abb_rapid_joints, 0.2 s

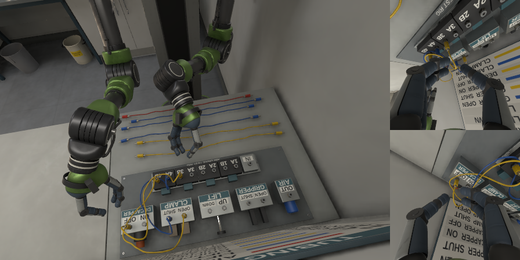R joints 1 22 99 151 71 55, 709 -270 180, 44 6 -90, -58 78 -23, 21, tips 0 -20 146, 12 18 146, -12 19 147. L joints -40 9 109 124 76 93, 585 -42 165, 64 -20 -74, 59 74 31, 20, tips 0 19 145, 12 -17 146, -12 -19 146. Torso joints 629. Base. Camera 813 -20 707, -48 4 -87, 17 98 -5
T_ROB_R: MoveAbsJ [0.7,22.2,99.4,151.4,71.1,55.4], vmax, fine, tool0;
T_ROB_R: g_MoveTo 21.5;
T_ROB_R: Set_thumb [0.0,-20.1,145.8];
T_ROB_R: Set_index [11.5,18.0,146.4];
T_ROB_R: Set_middle [-11.5,18.9,146.9];
T_ROB_L: MoveAbsJ [-40.3,8.8,108.5,123.5,76.2,92.8], vmax, fine, tool0;
T_ROB_L: g_MoveTo 19.5;
T_ROB_L: Set_thumb [0.0,18.9,144.6];
T_ROB_L: Set_index [11.5,-16.7,145.7];
T_ROB_L: Set_middle [-11.5,-18.7,146.1];
Set_torso [629.3];
Set_base [0.0,0.0,0.0];

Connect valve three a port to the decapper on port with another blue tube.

T_ROB_R: MoveAbsJ [-0.6,20.0,106.8,152.8,78.2,35.1], vmax, fine, tool0;
T_ROB_R: Set_thumb [0.0,-20.3,145.9];
T_ROB_R: Set_index [11.5,17.8,146.4];
T_ROB_R: Set_middle [-11.5,19.3,147.0];
T_ROB_L: MoveAbsJ [-38.0,9.4,115.8,127.1,83.4,69.3], vmax, fine, tool0;
T_ROB_L: g_MoveTo 20.6;
T_ROB_L: Set_thumb [0.0,19.5,145.3];
T_ROB_L: Set_index [11.5,-18.1,145.9];
Set_base [0.1,0.0,0.0];
